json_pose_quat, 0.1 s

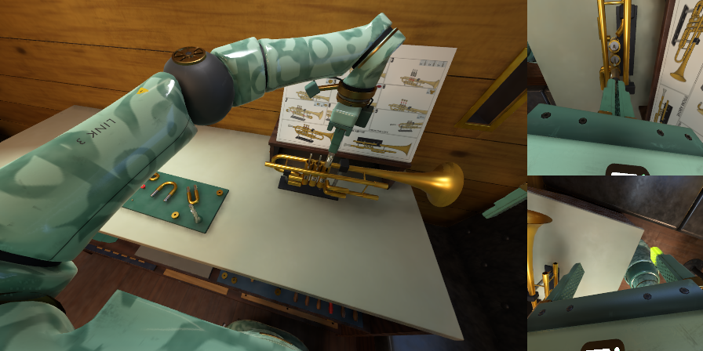R 360 -360 240, -1 0 -100, -87 -50 1, 110. L 543 -60 228, 0 1 -100, 96 -26 0, 3. Base. Head 15 48. Camera 146 20 524, 65 17 -74, 26 -97 0
{"right": {"position": [0.360, -0.360, 0.240], "rotation": [0.003, 0.865, -0.501, -0.005], "gripper": 0.110}, "left": {"position": [0.543, -0.060, 0.228], "rotation": [0.002, -0.795, -0.607, -0.002], "gripper": 0.003}, "base": [0.000, 0.000, 0.000], "head": [0.261, 0.839]}

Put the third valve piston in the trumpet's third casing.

{"left": {"position": [0.544, -0.060, 0.225], "rotation": [0.002, -0.794, -0.607, -0.002], "gripper": 0.000}, "head": [0.258, 0.839]}
